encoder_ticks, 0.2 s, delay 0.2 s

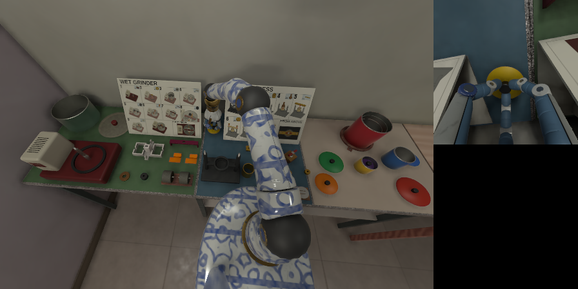R joints -14 66 18 65 -21 53 -16, 605 229 30, -1 -1 -100, 64 77 -1, 16, tips 0 -17 146, 13 7 145, -14 9 146. Torso joints 587. Base. Head 5 58. Camera 9 157 795, 53 5 -85, 9 -100 0
1894,2797,2254,2783,1804,2653,1867,16,0,-17,146,13,7,145,-14,9,146,587,0,0,2048,2106,2707

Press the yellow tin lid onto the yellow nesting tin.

1906,2658,2253,2956,1809,2569,1915,1,0,4,135,-12,-6,128,12,-7,128,587,0,0,2048,2105,2707
